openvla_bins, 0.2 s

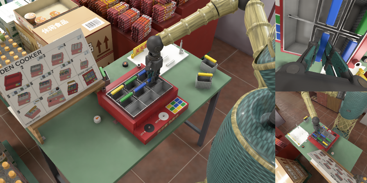R 85 -78 1535, 0 67 74, -70 -53 48, 17. Base. Camera 1233, 0 -66 -75

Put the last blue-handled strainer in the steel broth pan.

128 128 128 128 128 128 68 128 128 128
